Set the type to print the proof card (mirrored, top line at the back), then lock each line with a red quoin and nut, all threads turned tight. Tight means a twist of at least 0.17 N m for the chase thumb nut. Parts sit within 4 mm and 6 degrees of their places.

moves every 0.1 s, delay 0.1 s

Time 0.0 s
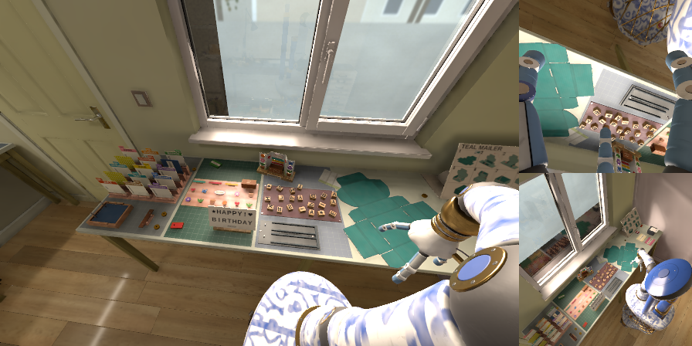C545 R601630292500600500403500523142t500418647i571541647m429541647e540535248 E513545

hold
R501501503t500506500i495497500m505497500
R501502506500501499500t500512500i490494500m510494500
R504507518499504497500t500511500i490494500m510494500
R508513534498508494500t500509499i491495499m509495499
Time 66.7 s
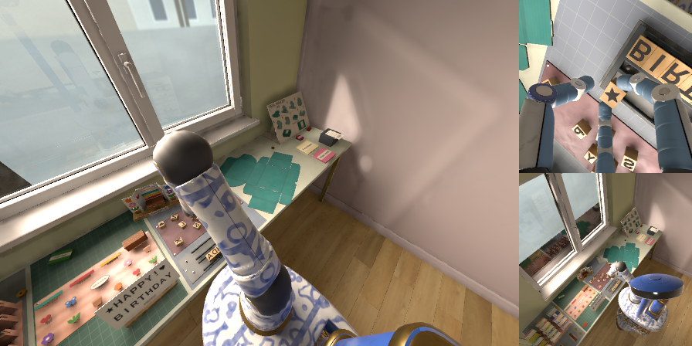C544 R462682354530590531436543436033t500476647i522511647m479511647e465551308 E454544

Rm505500499
R500501500
R499503500500501500500
R499506501
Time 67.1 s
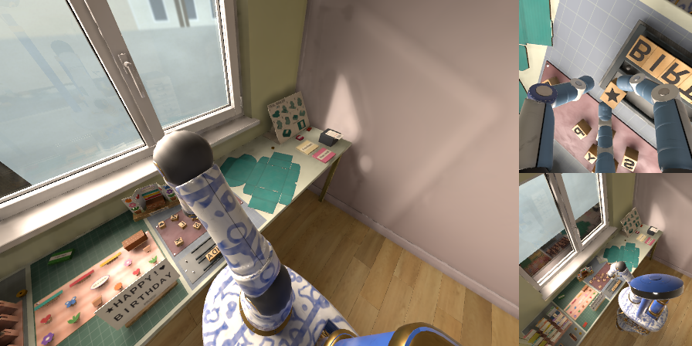C544 R462682354531590531436543436033t500476647i521512647m479512647e465551308 E454544

R500508501
R501508501i495499498
R502508501i494499498m505499498
R502508502
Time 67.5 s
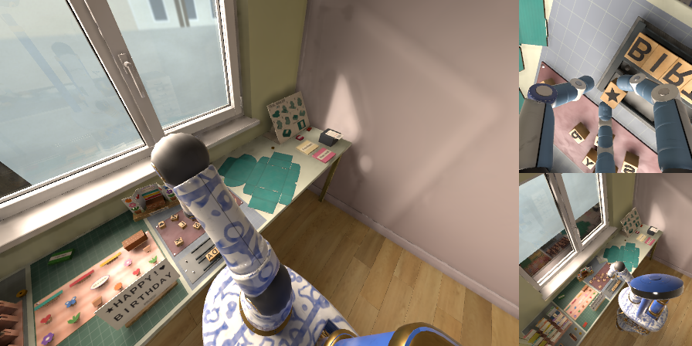C544 R462685354531590530436543437033t500476647i521512647m479512647e462554309 E454544

R502507502
R502505502
R501503502t500497500i497501499m502501499
Rt500495500i500503499m500503499
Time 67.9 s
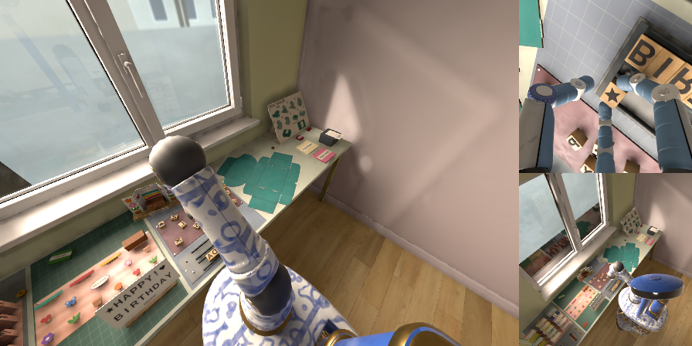C544 R463688355531590530436543437032t500476647i521512647m479512646e460556311 E454544

Ri500504499m499503499
Rt500497500i501503499m498503499
Rm498502500
Ri501502500m497501501
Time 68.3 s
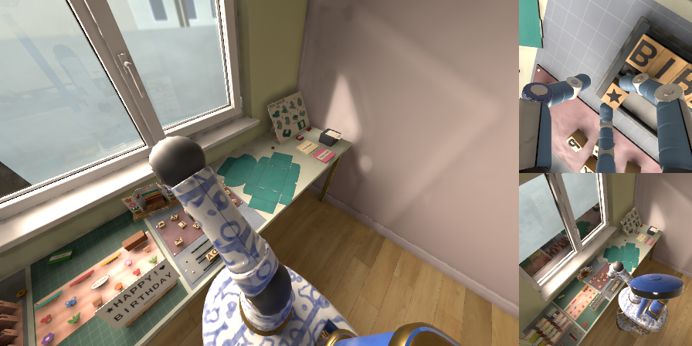C544 R463689355531590530436543437039t500471647i523515646m478514645e460556311 E454544

Ri501501500
Ri501501500m498499501
Ri502501500
Ri502501501
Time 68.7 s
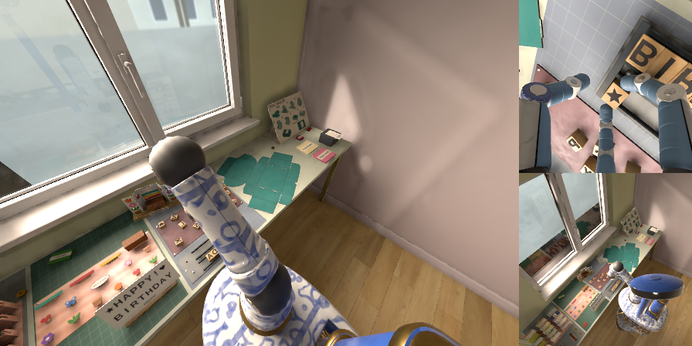C544 R463689355531590530436543437042t500470647i524515646m475515646e460556311 E454544

Ri502500501
R500496500
R500491500i502500501
R499486501
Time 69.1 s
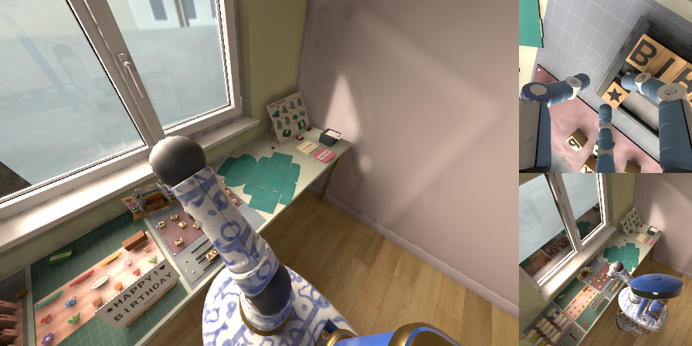C544 R463688355531590530436543437043t500470647i525515646m474515647e460555311 E454544

R495484502i500499500
R483488509
R471494517500499500500
R457498525500497500500
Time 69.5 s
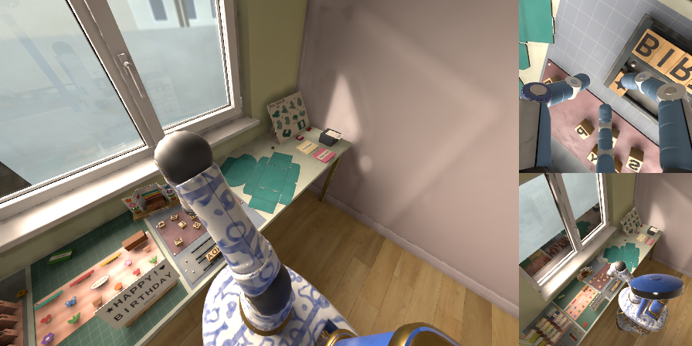C544 R459682357531590531436543437044t500470647i526515647m474515647e464553310 E454544

R448499530500496500500
R444500532500496500500
R446500531501497500500
R456501525501498501500
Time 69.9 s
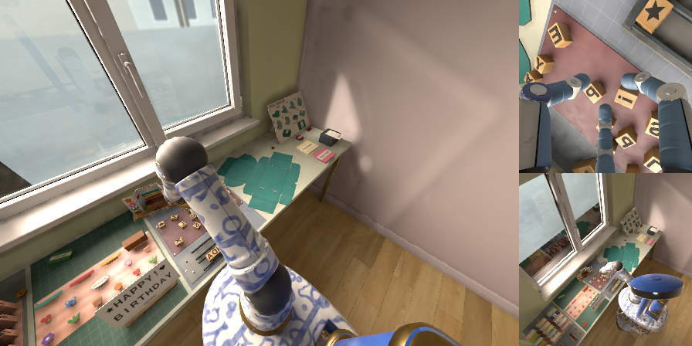C544 R439682370530590531439543434044t500470647i526515647m474515647e458561317 E454544

R468502518501498501500
R482504510
R493504504
R499503501
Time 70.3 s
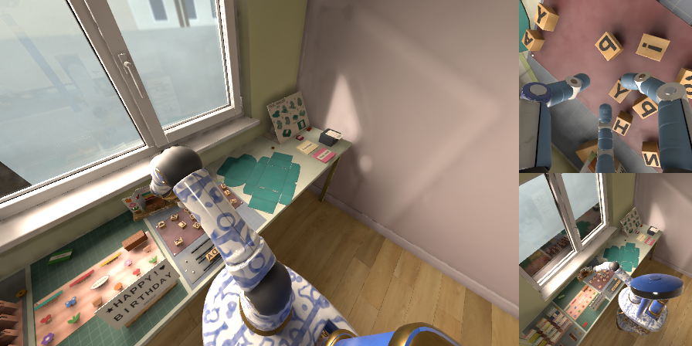C544 R424683378529590532440543432043t500470647i526515647m474515647e452569322 E454544

hold
R500501500
hold
hold
R501502500
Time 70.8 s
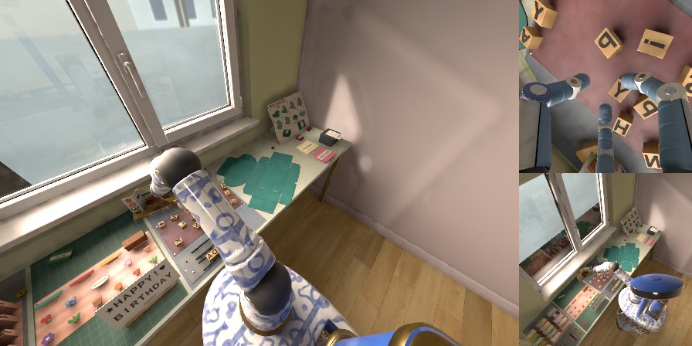C544 R424684378529590533440544433043t500470647i526515647m474515647e452570322 E454544

R501505500500499500500
R500508501
R500509501
R500509500
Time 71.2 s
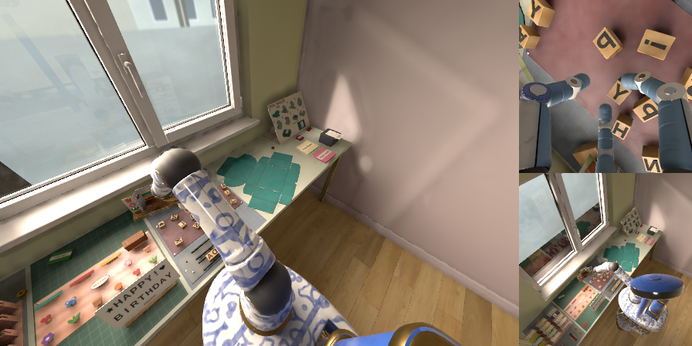C544 R424686379528590533441544432043t500470647i526515647m474515647e451571322 E454544

R500508500t500503500i497499500m503499500
R500506500t500505500i496498500m505498500
Rt500505500i496498500
Rt500504499i495497498m505497498
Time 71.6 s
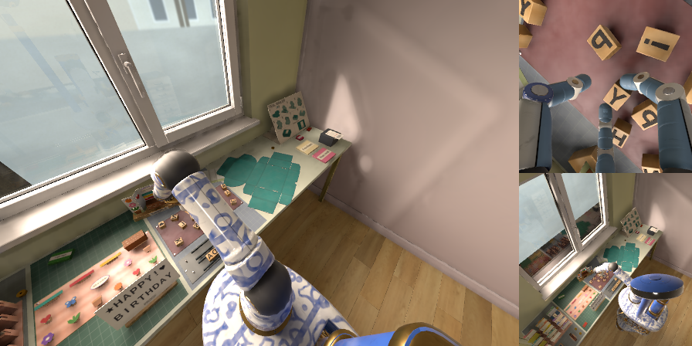C544 R424690379528590533441544432039t500473647i524514647m477514647e450573323 E454544

Rt500512495i485491493m515491493
R500500500t500518492i476487487m523486487
Rt500514494i479489489m521489489
Rt500490504i501504502m499505502
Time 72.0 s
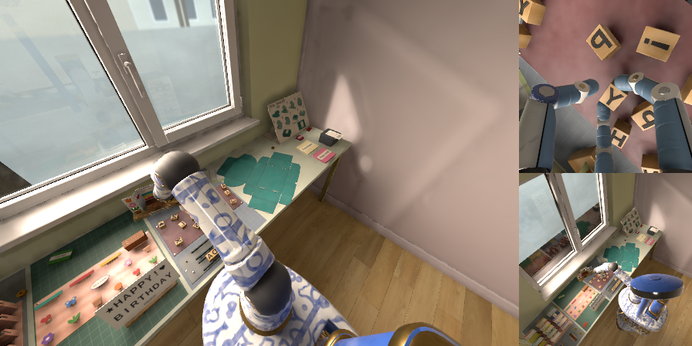C544 R424690379528590533441544432022t500486642i521507645m480506645e450573323 E454544

R500499500t500485507i502506503m499509503
R500495500t500486506i502506503m498507503
R500490500t500496502i499506501m500506501
R501485500
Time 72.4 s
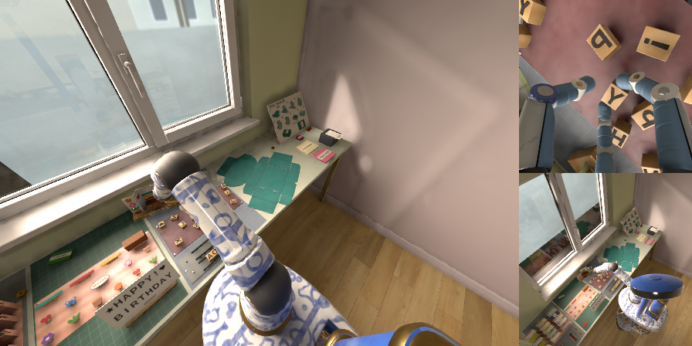C544 R424689379528590533441544432034t500476647i523511647m478512647e450573323 E454544

R501483499t500502499i498502499m501501499
R501484497500503500500i498500499m502499499
R502488493500509500500i498499499m502498499
R505493485500522500500i498498499m502498499
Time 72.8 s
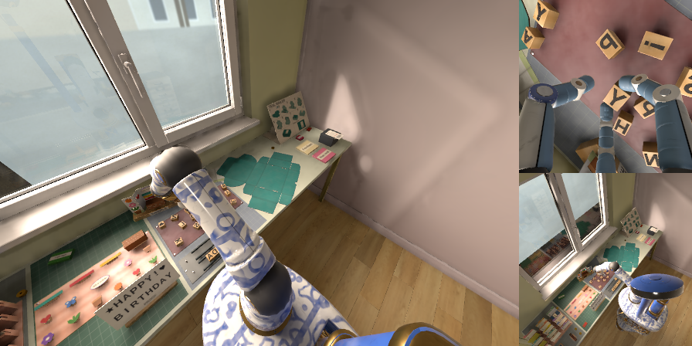C544 R424682378529590533440544433035t500476647i522514647m478514647e453569321 E454544

R508498475499536500500m503498499
R510500467499547500500i497498499m503498499
R512501462499554500500m503498499
R512500459499557500500m503498499
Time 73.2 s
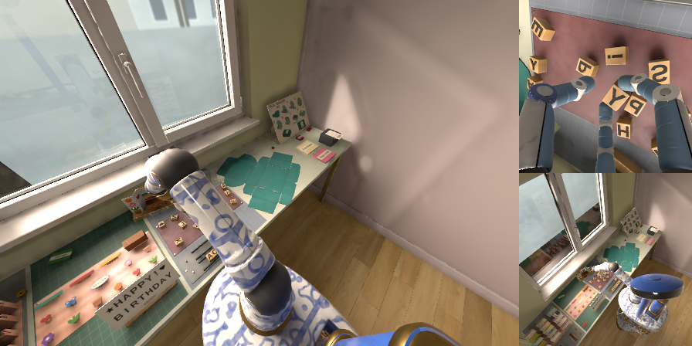C544 R428681368540590515415543469034t500477647i522513647m478513647e451569320 E454544

R512500458499557499500i497498500
R512500459499557499500m504499499
R511500459499557500500i496499499
R511500460499558500500i496499499
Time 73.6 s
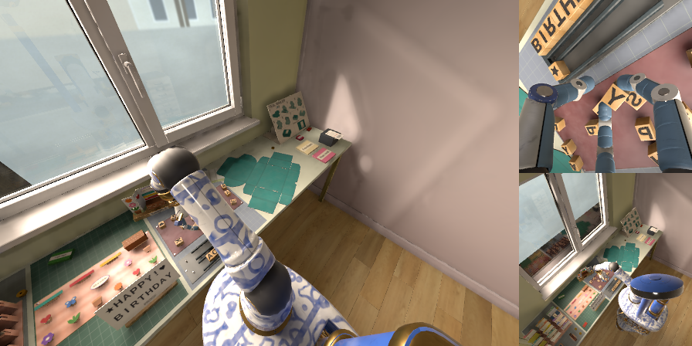C544 R432681349539590480421543543033t500477647i522512647m478511647e452568320 E454544

R511500460499558500500
R510500460499558501500
R510499461499557501500i496500498
R511499461499557500500m504500498
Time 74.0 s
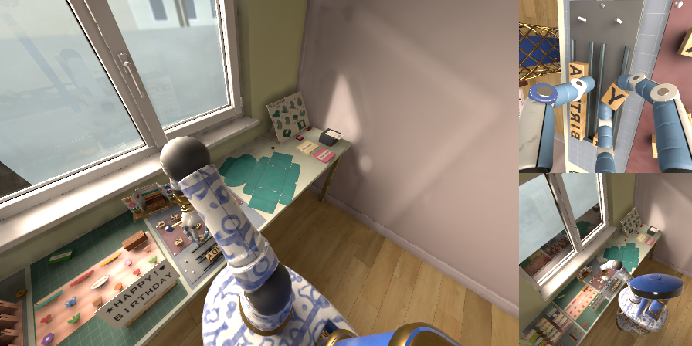C544 R435681330510590458480543588032t500477647i521511647m479511647e461559318 E454544

R510500462499556500500
R509501468500548500500i495500498m505500498
R508502476500537500500i495500499m505500499
R505503486499522500500
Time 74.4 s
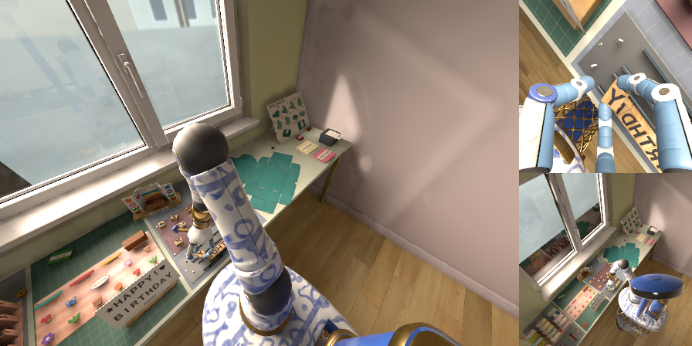C544 R438681315477590464549543576032t500477647i521512646m479512646e472549312 E454544

R503503494499510500500
R501502498
R500501499500501500500
R500500500
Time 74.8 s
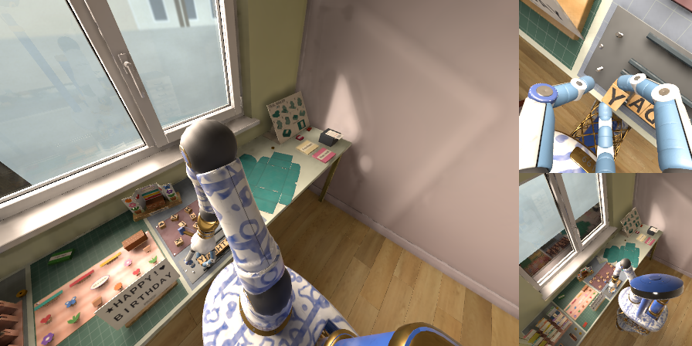C544 R439682311470590469564544564032t500477647i521512647m479512647e476548311 E454544

hold
Ri494499498m506500499
hold
R500500500
